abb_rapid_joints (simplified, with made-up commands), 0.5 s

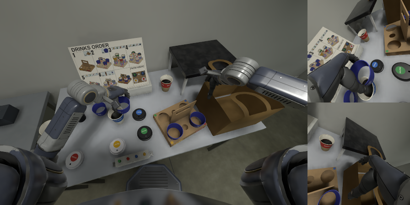R joints 66 91 -96 110 56 -65 65, 502 -280 261, 0 0 -100, 98 -21 0, 96, tips 15 -12 123, 23 106 124, 6 106 126, -10 40 66, -21 39 59. L joints 65 42 -78 118 42 -82 8, 440 166 210, 0 1 -100, -88 47 0, 80, tips 15 1 124, 24 -93 126, 6 -94 126, -10 -42 56, -22 -42 51. Torso joints 671. Base. Head 0 56. Camera 104 0 720, 56 0 -83, 0 -100 0
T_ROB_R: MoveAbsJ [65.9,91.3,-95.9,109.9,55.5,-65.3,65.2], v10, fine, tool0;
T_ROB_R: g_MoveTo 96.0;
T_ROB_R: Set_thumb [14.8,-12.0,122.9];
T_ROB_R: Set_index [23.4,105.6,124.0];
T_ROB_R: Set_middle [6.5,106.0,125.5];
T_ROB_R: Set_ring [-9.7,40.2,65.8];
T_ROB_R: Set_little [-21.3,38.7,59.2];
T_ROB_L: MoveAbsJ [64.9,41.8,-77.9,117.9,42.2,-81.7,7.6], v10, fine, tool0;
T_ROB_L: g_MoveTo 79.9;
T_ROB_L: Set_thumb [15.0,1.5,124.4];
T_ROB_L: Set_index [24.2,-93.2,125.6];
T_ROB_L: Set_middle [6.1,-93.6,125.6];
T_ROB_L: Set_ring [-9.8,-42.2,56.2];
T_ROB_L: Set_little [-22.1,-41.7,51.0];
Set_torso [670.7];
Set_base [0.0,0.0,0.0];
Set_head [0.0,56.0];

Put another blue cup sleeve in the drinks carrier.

T_ROB_R: MoveAbsJ [65.9,91.2,-96.0,109.9,55.4,-65.2,65.2], v10, fine, tool0;
T_ROB_R: Set_thumb [14.6,-12.6,123.1];
T_ROB_R: Set_index [23.2,105.7,124.3];
T_ROB_R: Set_middle [6.4,106.0,125.5];
T_ROB_R: Set_ring [-9.8,40.1,65.8];
T_ROB_R: Set_little [-20.8,38.7,58.9];
T_ROB_L: MoveAbsJ [37.9,45.1,-76.0,111.9,36.2,-80.5,20.3], v300, fine, tool0;
T_ROB_L: g_MoveTo 65.1;
T_ROB_L: Set_thumb [15.0,-12.3,125.5];
T_ROB_L: Set_index [22.8,-84.2,126.1];
T_ROB_L: Set_middle [6.0,-86.2,125.2];
T_ROB_L: Set_ring [-9.9,-42.3,56.0];
T_ROB_L: Set_little [-21.6,-41.3,51.4];
Set_torso [671.5];
Set_base [0.1,-0.1,0.0];
